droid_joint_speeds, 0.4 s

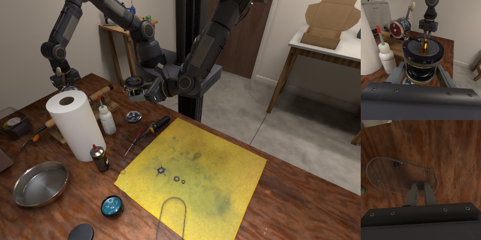R joints 2 42 0 84 -24 56 -73, 541 -242 13, 0 0 -100, -100 8 0, 16. L joints 26 26 10 115 62 55 42, 459 124 126, 30 -89 -34, -95 -32 0, 69. Torso joints 529. Base. Camera 898 632 594, -60 -41 -69, -56 83 0

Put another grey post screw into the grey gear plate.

[0.00, 0.00, 0.00, 0.00, 0.00, 0.00, 0.00, 0.91, 0.00, 0.00, 0.00, 0.00, 0.00, 0.00, 0.00, 0.46, 0.000, 0.000, 0.000, 0.000]
